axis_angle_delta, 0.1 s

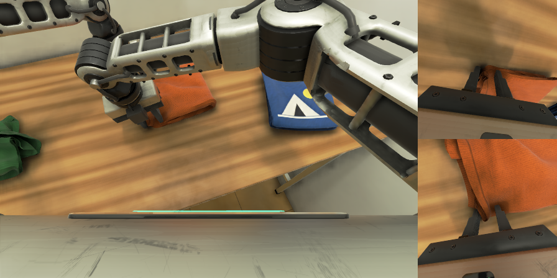R 374 151 816, 12 -11 -99, 32 -94 15, 33. L 507 206 817, -8 -18 -98, 33 -93 15, 33. Base. Head 0 63. Camera 102 0 1243, 45 0 -89, 0 -100 0

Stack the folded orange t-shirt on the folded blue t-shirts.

right position: 0.2 -0.4 -0.4; rotation: -1.00 -0.02 0.00 1.6; gripper: 3.0
left position: 0.1 -0.4 -0.3; rotation: -0.97 0.01 -0.25 1.0; gripper: 3.0
base: 0.0 0.0 0.0
